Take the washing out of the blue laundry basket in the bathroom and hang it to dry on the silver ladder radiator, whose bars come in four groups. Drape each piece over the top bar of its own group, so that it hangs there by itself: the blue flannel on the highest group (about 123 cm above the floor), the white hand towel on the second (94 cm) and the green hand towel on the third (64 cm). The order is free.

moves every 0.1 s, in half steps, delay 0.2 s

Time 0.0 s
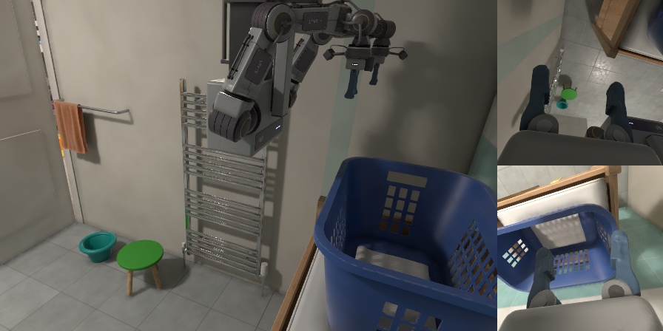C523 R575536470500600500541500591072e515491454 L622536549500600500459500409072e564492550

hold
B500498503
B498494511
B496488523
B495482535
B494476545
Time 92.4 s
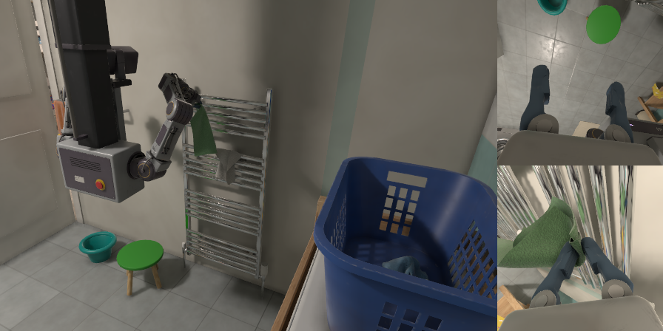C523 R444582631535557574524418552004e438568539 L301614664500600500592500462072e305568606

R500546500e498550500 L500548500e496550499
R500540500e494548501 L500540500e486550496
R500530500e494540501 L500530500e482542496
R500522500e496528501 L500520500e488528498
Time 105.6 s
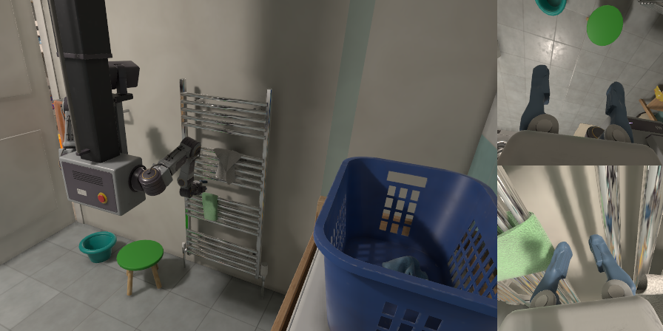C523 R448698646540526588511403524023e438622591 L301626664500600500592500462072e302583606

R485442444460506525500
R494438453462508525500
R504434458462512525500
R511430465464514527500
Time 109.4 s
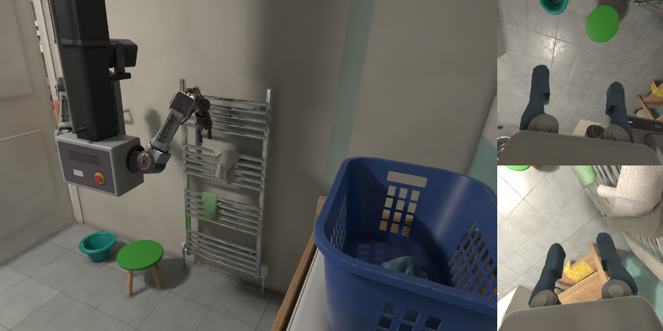C523 R453621618505599513573487567041e439563552 L301602664500600500592500462072e300560605

R500450500e500450500 L500452500e502450500
R500454500e502450500 L500452500e504450501
R500450500e500450500 L500450500e500450500
R500450500e500450502 L500450500e500450500
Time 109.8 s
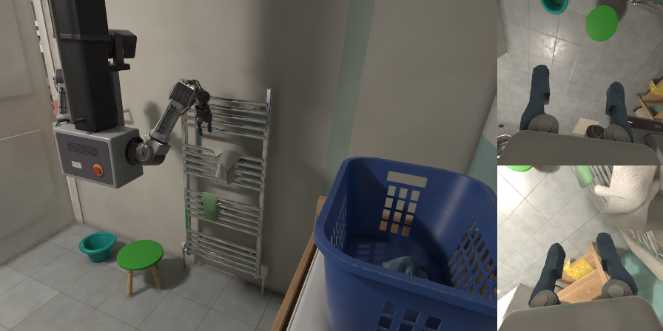C523 R453612618505599513573487567041e439554552 L301593664500600500592500462072e300551605

R500450500e500450502 L500450500e500450500
R500450500e500450502 L500448500e500450500
R500452500e500450500 L500450500e502450500
R500450500e500450500 L500450500e500450500
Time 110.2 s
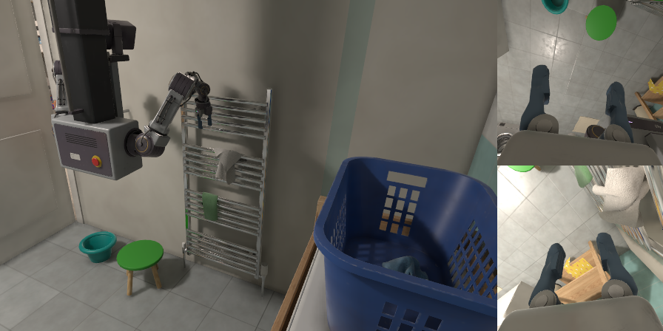C523 R453603618505599513573487567041e439545552 L301584664500600500592500462072e300542605

R500448500e500450500 L500450500e498450500
R500450500e500450500 L500452500e502450500
R500452500e500450500 L500452500e502450500
R500452500e500450500 L500450500e500450500
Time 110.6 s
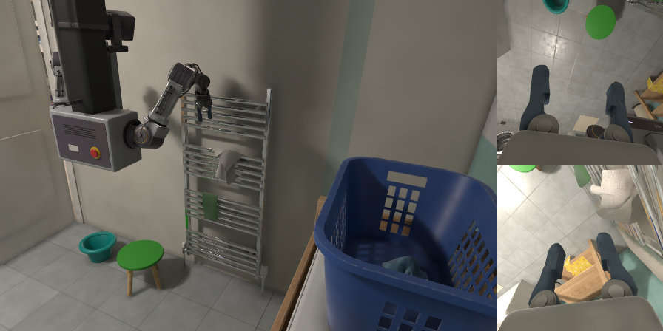C523 R453594618505599513573487567041e439536552 L301575664500600500592500462072e300533605

R500448500e500450502 L500448500e498450500
R500450500e500450502 L500448500e498450500
R500452500e502450500 L500452500e502450500
R500452500e500450500 L500452500e502450500
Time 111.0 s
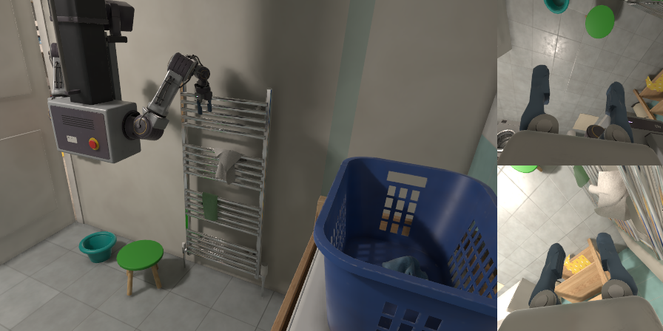C523 R453585618505599513573487567041e439527552 L301566664500600500592500462072e300524605

R500452500e500450500 L500452500e502450500
R500454500e502452500 L500454500e506450501
R500462500e506454501 L500462500e516450504
R500472500e506464501 L500472500e514460504
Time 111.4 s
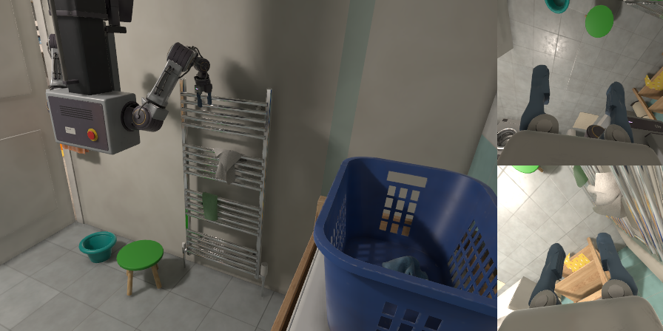C523 R453578618505599513573487567041e439519552 L301559664500600500592500462072e300515605

R500482500e504476501 L500482500e508476503
Le500490500
L500496500
hold
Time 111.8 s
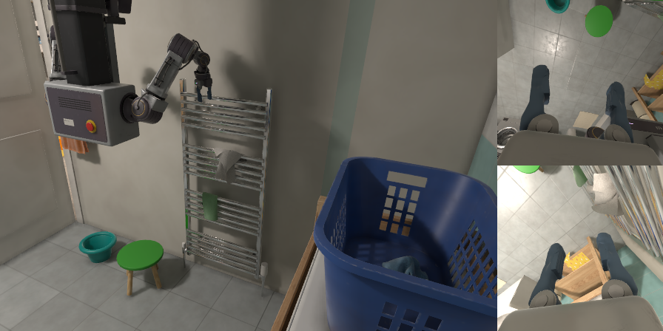C523 R453571618505599513573487567041e440512552 L301552664500600500592500462072e303508606

hold
B500499499
B501495497
B501490493
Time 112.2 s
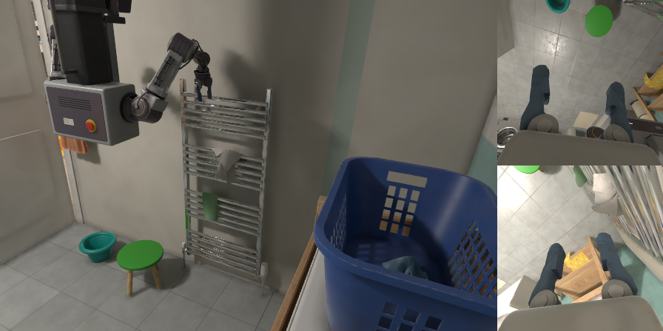C523 R453571618505599513573487567041e440512552 L301551664500600500592500462072e302508606

B502483488
B503476483
B503469479
R502498498 B504464475
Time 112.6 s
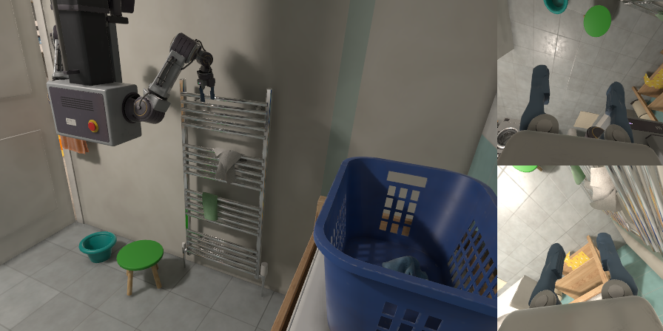C523 R458571615505599513574487566041e444512550 L307551664500600500592500460072e307508606

B504458470
B505453466
B505448463
B505444460
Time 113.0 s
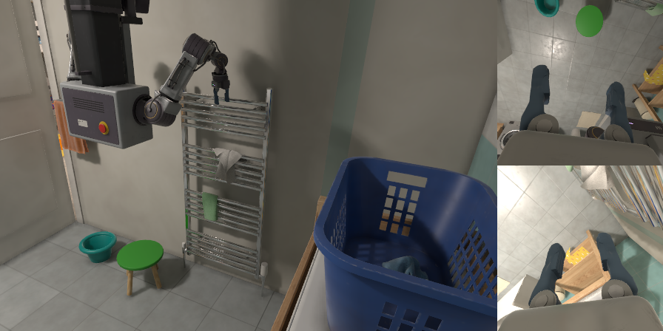C523 R477571603506599513579487560041e458512538 L330551662500600500589500453072e326508605

B505439458
B506436455
B506433453
B506430451
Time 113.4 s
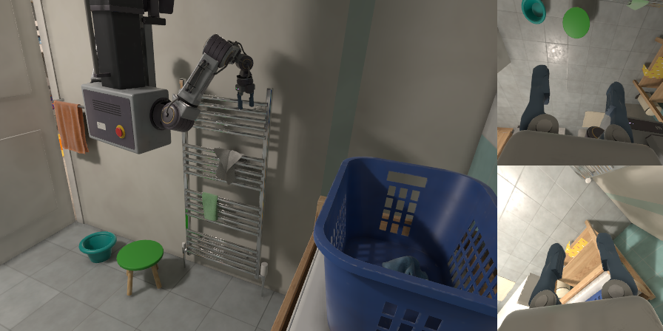C523 R506571580508599512585487550041e479511518 L367551657500600500582500443072e356508600

B505428449
B505427448
B506427448
R500500500 B506427448
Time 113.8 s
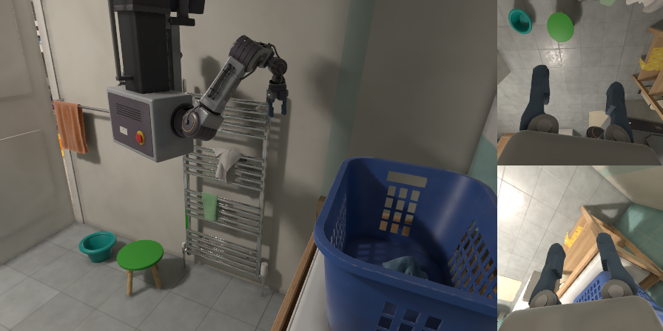C523 R538570548510599511592487537041e502512491 L412551644500600500573500432072e392508589

B506427449
B506428450
B506430451
B506433452
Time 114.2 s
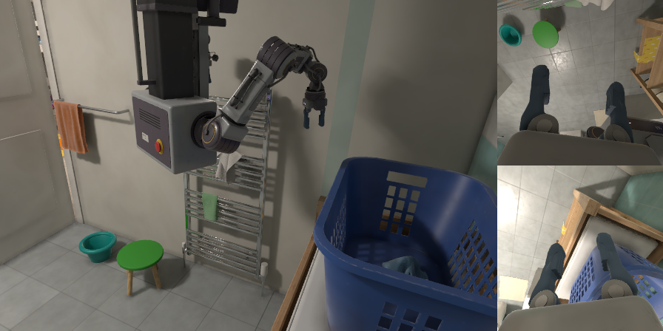C523 R565570509511599509597487523041e521512458 L456551623500600500562500421072e428508572

B505436454
B505439457
B505443460
B505448463
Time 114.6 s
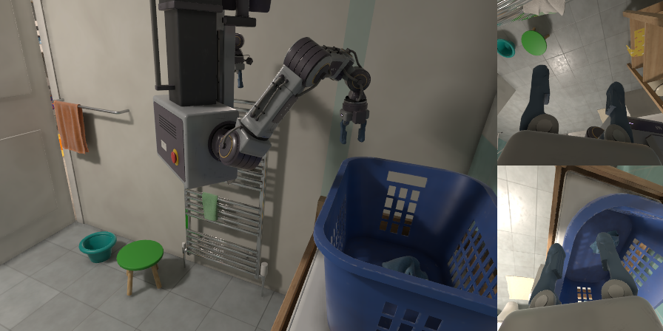C523 R586570469512599507599487508041e535512425 L494551598500600500550500413072e459508552

B505453466
B504458470
B504463474
B503469478
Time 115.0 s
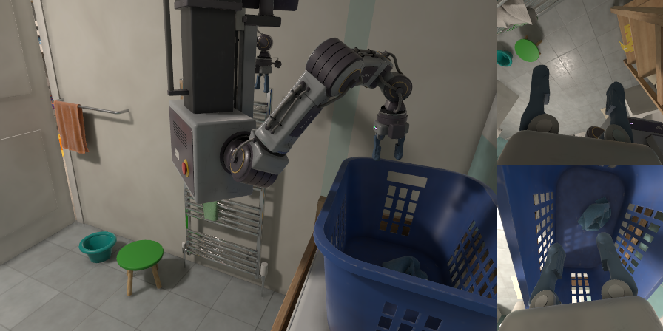C523 R597570436513599506599487497041e541512398 L520551574500600500540500408072e481508532

B503476483
B502482488
B501489492
B501495496
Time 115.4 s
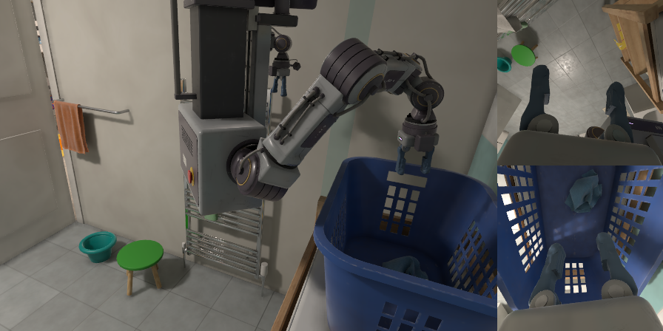C523 R602570417513599505599487491041e544512381 L534551560500600500534500406072e493508520

hold
hold
hold
hold
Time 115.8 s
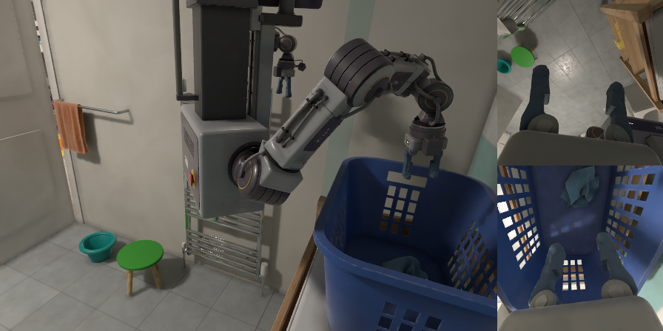C523 R603570411513599505599487489041e545512378 L538551555500600500532500405072e495508517

hold
R502512500
R504526503500502502500
R507554505499504504500
R513578508499506506500
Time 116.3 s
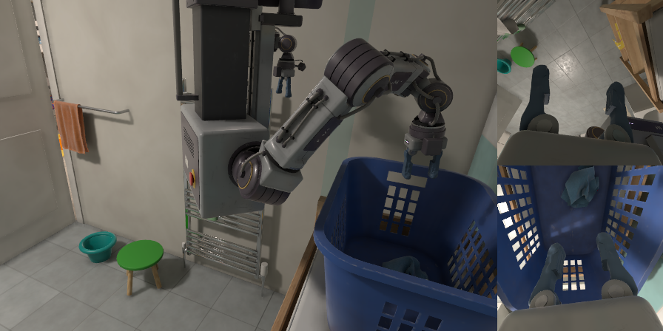C523 R603571411513599505599487489041e545512378 L538551556500600500532500405072e495508517

R517600508499508508500
R519614509497508508500
R519620509497508508500
R519622509497508508500
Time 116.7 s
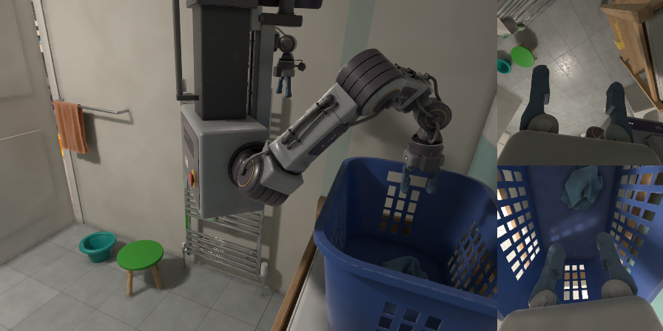C523 R605583412510599504599491486041e551516378 L538551555500600500532500405072e495508517

R519622509499510508500
R519622509499510508500
R519616509499508506500
R517604508499506506500
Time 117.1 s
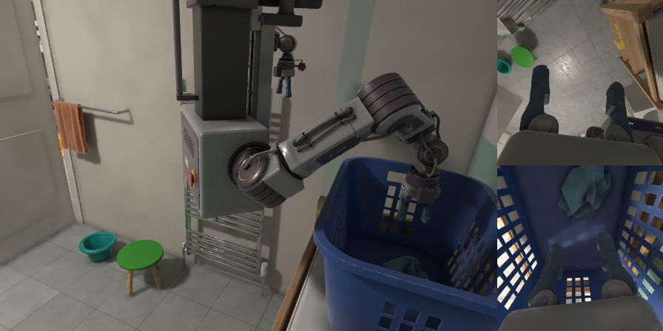C523 R609604414505600501598496481041e562525381 L538551555500600500532500405072e495508517

R513578506499506504500
R510552503
R504528503
hold
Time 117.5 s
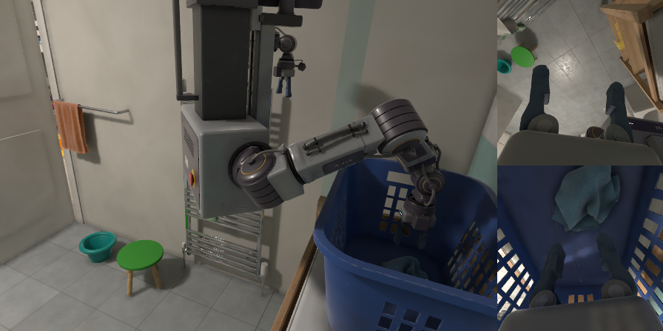C523 R612623415500600500597500476041e570536386 L538551555500600500532500405072e495508517

hold
hold
hold
R506506503500504500500
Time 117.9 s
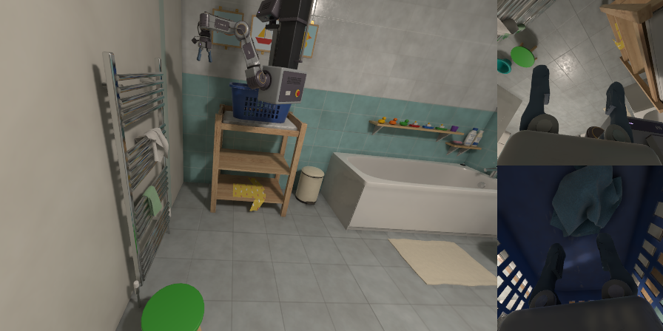C524 R530570744500600500479500598041e574482720 L438495615500600500571500571072e492451594

R489518509500508500500
R477536516500514500500
R467550521500518500500
R464558521500520500500
R467558521500520500500
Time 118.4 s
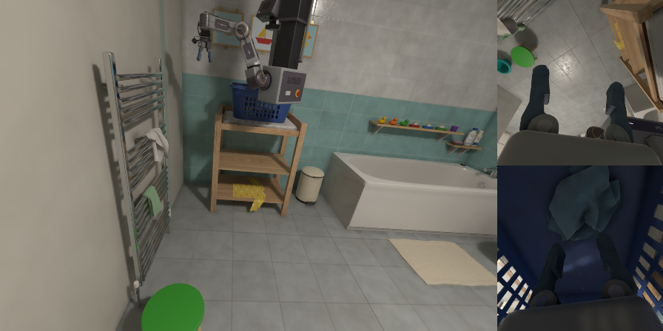C524 R528573745500600500483500598041e572485720 L438495615500600500571500571072e492451594

R477550516502514501500
R486542510502510501500
R494536505
R497534501
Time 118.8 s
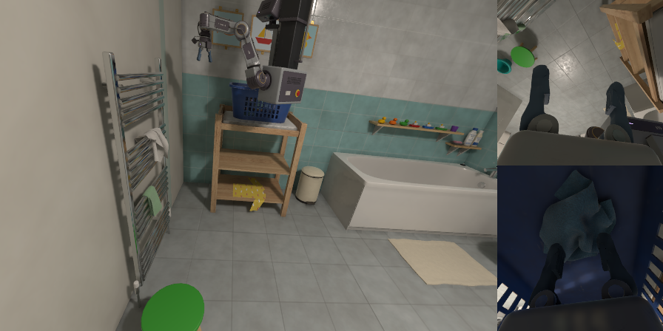C524 R522583749500600500494500600041e564495720 L438495615500600500571500571072e492451594

R500530500
R500524500
R500516500
hold
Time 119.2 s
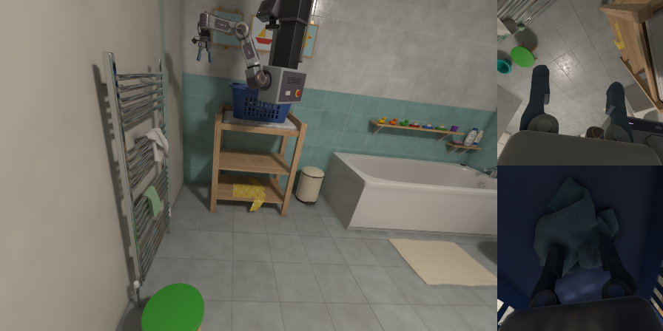C524 R522589749500600500496500600041e563500720 L438495615500600500571500571072e492451594

hold
R500500500500500500490
R500500500500500500490
R500500500500500500490
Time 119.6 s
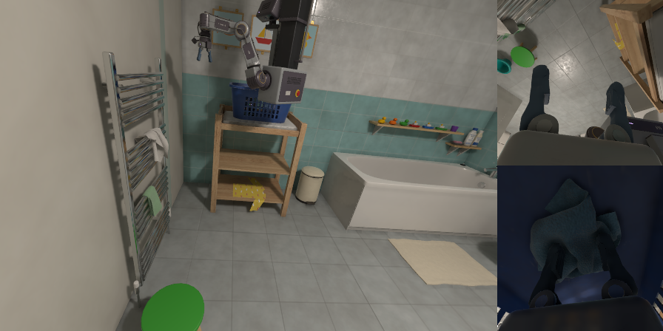C524 R522591749500600500496500600041e562501720 L438495615500600500571500571072e492451594

R500500500500500500490
R500500500500500500490
R500500500500500500490
R500500500500500500490
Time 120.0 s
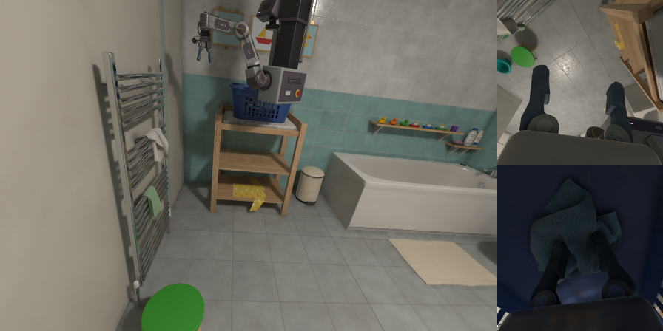C524 R522591749500600500496500600027e562501720 L438495615500600500571500571072e492451594

R500500500500500500491
R500500500500500500493
hold
R500500500500500500495
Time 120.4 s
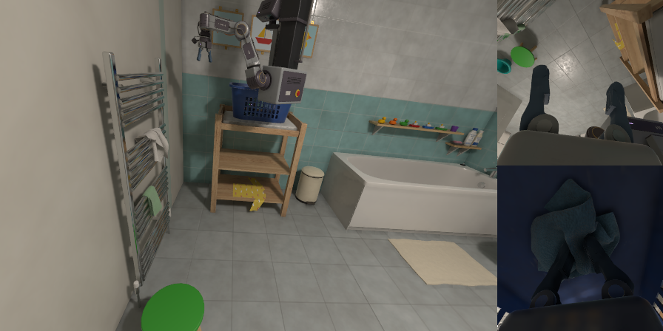C524 R522591749500600500496500600009e562501720 L438495615500600500571500571072e492451594

hold
hold
hold
hold
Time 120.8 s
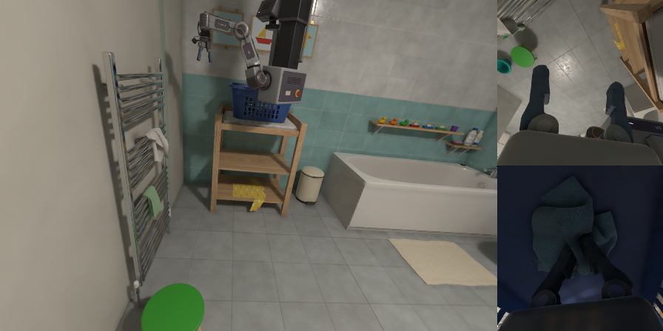C524 R522591749500600500496500600002e562501720 L438495615500600500571500571072e492451594

hold
hold
hold
hold
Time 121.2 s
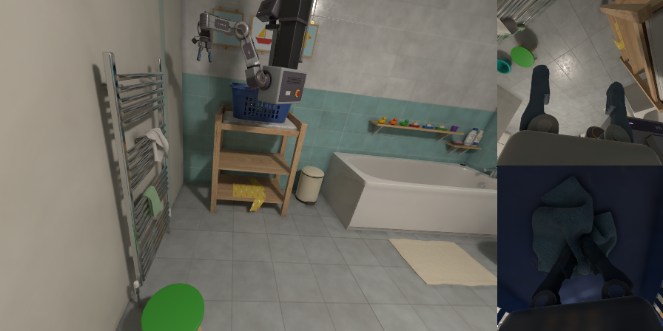C524 R522591749500600500496500600002e562501720 L438495615500600500571500571072e492451594

hold
R503488499500498500500
R506470499503496499500
R512440496506494502500
R516412494508490503500
R518388491511486505500
R520376489511484505500
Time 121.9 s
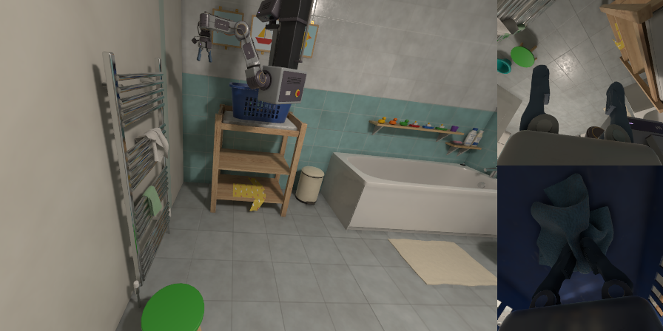C524 R523586749499600502494498600002e564497720 L438495615500600500571500571072e492451594

R516370487514482505500
R515368486515482506500
R510366485518480505500
R507366483518478505500
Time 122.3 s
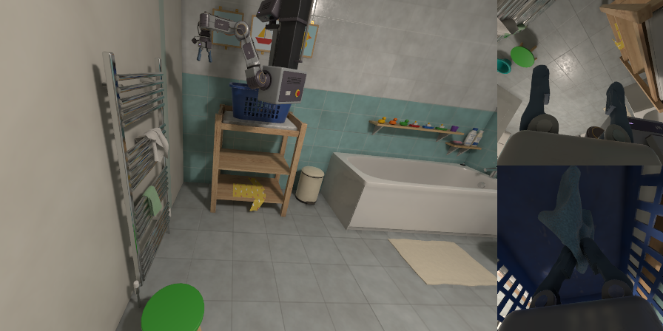C524 R525568748496600508487491599002e574480719 L438495615500600500571500571072e492451594

R502366479520476506500
R497364479522474507500
R496364478523472509500
R494364477523472509500
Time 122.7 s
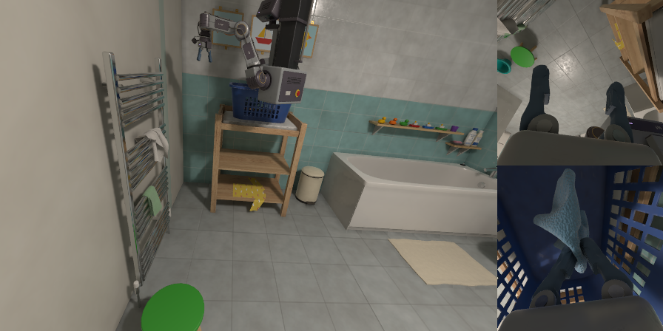C524 R527545745490598518475480595002e584466712 L438495615500600500571500571072e492451594

R494366477525472510500
R494366477525472510500
R492366476525472510500
R492366476523472509500e531476458
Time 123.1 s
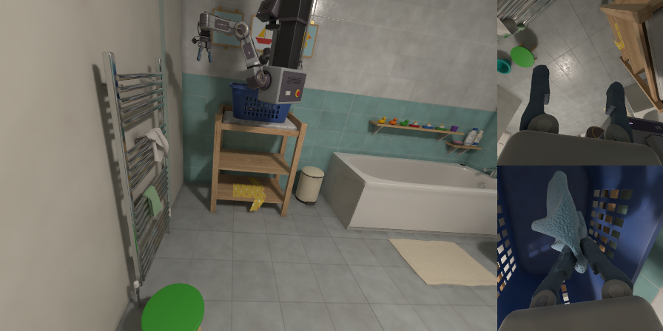C524 R526518740479593531460463584002e592456702 L438495615500600500571500571072e492451594

R494372477520472509500e524486475
R495384479520476509500e515494489
R496410485515482506500e507496490
R497440491512488503500e502496489
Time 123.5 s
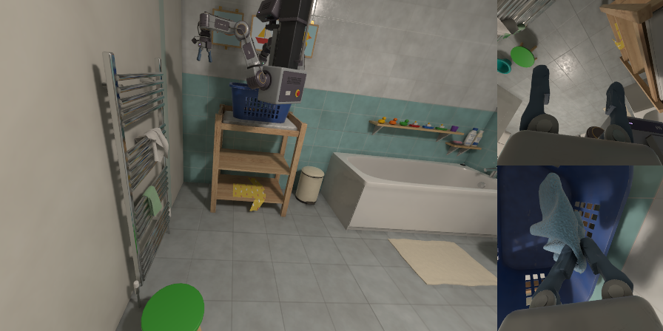C524 R525497736469587538450451572002e598451694 L438495615500600500571500571072e492451594

R496468495e501496491
Re501498496
hold
R500500500
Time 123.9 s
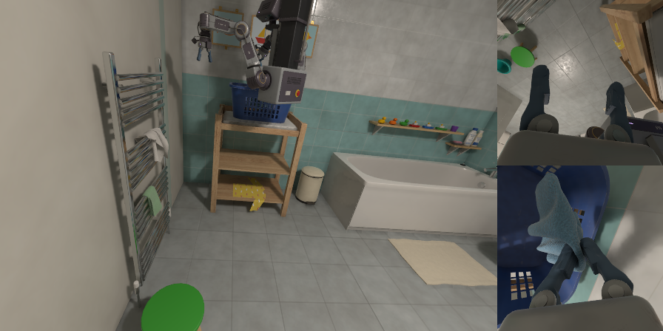C524 R525483734462582542445443561002e599450692 L438495615500600500571500571072e492451594

hold
hold
hold
hold
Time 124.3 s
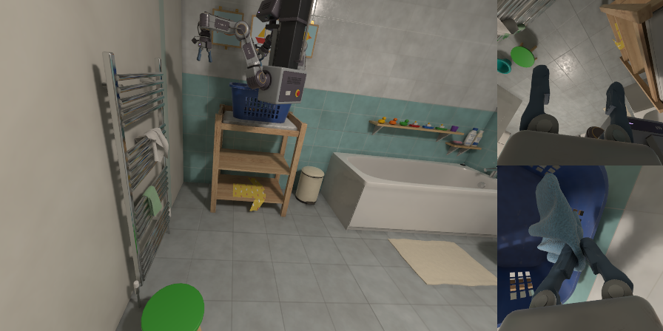C524 R525482734462582543445443561002e598450692 L438495615500600500571500571072e492451594

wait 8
B500501501
B500505504
B499512510
B499520516
B499527523
B498534528
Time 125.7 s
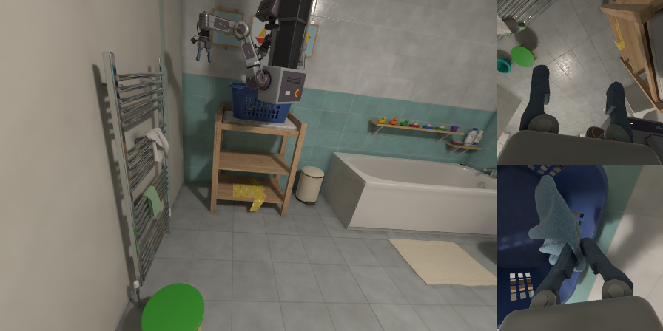C524 R522482732461582542444443560002e596450691 L437495612500600500570500572072e491451591

B497541534
B497547539
B497553544
B496558548
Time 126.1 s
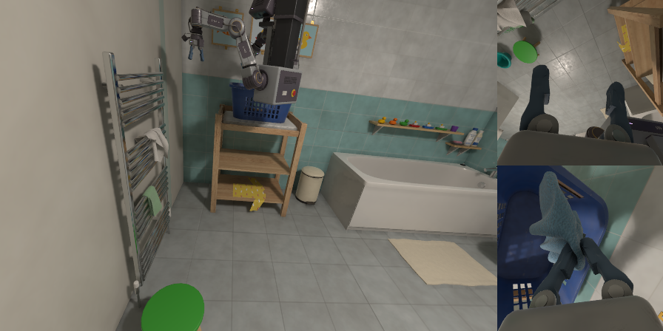C524 R504482717458582539439443555002e581450683 L429495591500600500564500577072e484451575

B495562552
B494565555
B494568557
R500500500499498502500 B494570558
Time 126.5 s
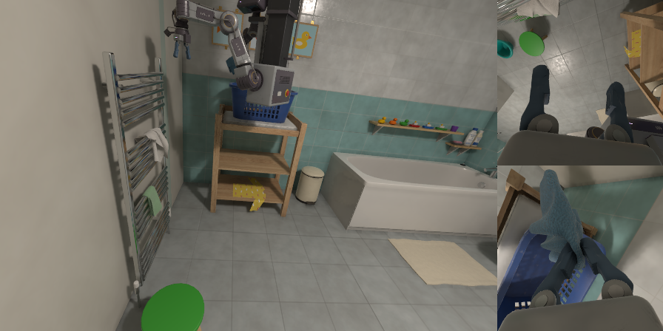C524 R475482688453582533432443546002e556450665 L418495552500600500552500585072e476451545

B494572560
B494572561
B494572560
B494571559
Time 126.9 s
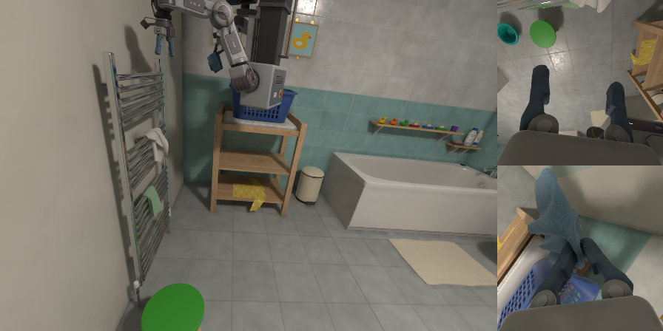C524 R445482647448582523425443533002e530450639 L414495504500600500536500593072e471451506

B494569558
B494566556
B495563552
B496559549
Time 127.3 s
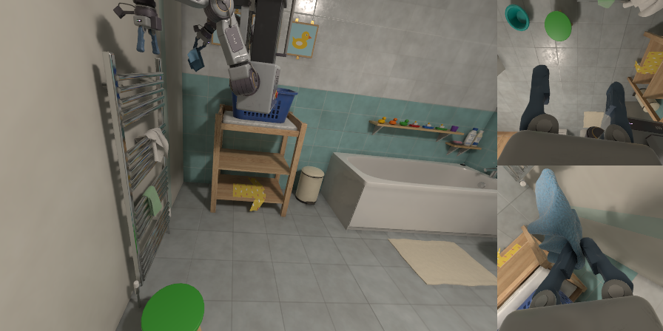C524 R423482601444582513420443520002e508450608 L418495454500600500519500598072e474451467

B496554545
B497548540
R502500501 B497542535
B498536530
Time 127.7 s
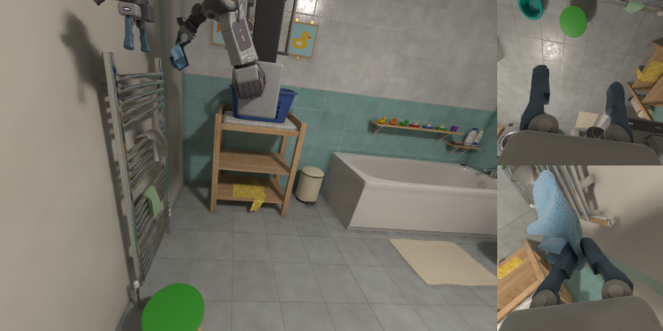C524 R411482560443582505418443507002e494450580 L428495414500600500504500600072e482451435

B498529525
B499522519
B499514512
B500507506
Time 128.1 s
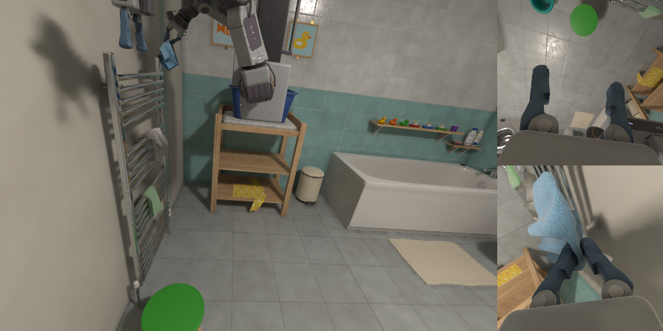C524 R407482533443582499418443500002e488450561 L437495389500600500495500600072e489451415

hold
hold
hold
hold
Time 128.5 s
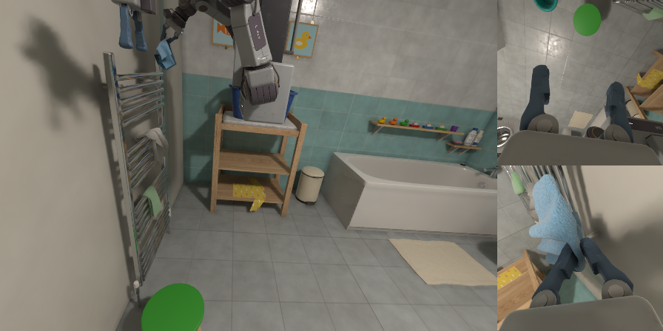C524 R407482527443582498418442498002e486450556 L440495384500600500492500600072e491451411

hold
R500502500
R494510498
R485522497
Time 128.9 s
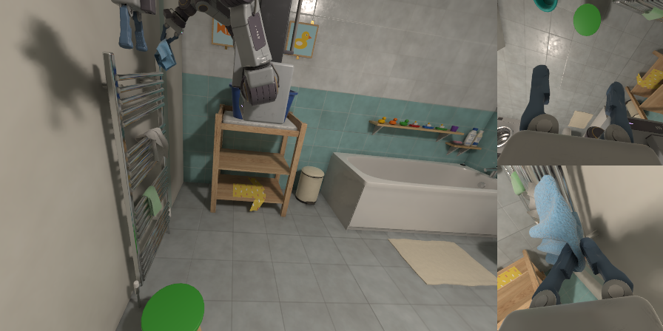C524 R407482527443582498418442498002e486450556 L440495384500600500492500600072e491451411

R469544496501498496500
R456564494
R441576494500498493500
R432574493500498490500
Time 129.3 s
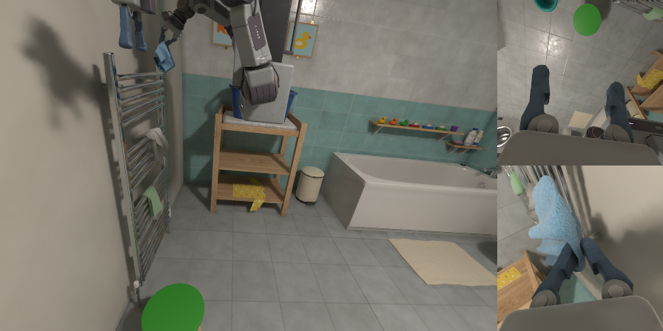C524 R404485526443582498418443498002e484451556 L440495384500600500492500600072e491451411

R427560494502500487500
R424548494500500486500
R428540495500500486500
R436540498500500486500
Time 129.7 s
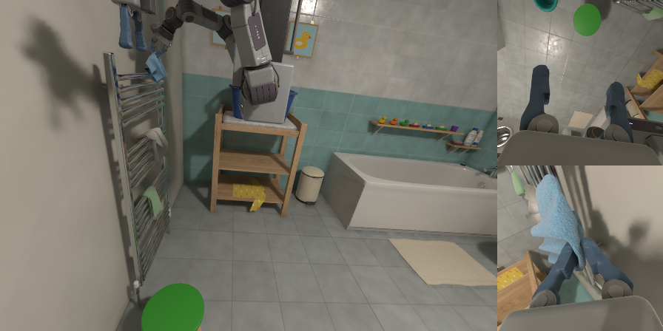C524 R395497525448585498415448497002e473455553 L440495384500600500492500600072e491451411

R455540498501500488500
R470542499501500491500
R484544499500498493500
R490544500500500493500
